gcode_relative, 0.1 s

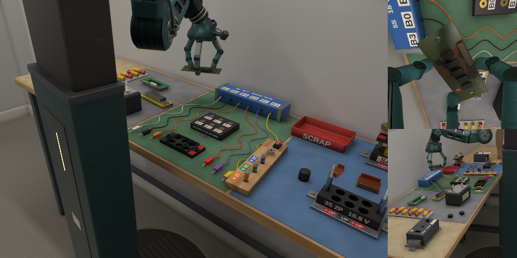R 356 124 943, 0 0 -100, -91 42 0, 73, tips 0 -43 152, 41 24 152, -38 22 153. Base. Camera -336 -618 1272, 58 65 -49, 75 -66 2

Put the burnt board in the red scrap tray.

G91 G1 X10.4 Y-21.2 Z-0.1 A0.0 B0.1 C-1.4 S57.5
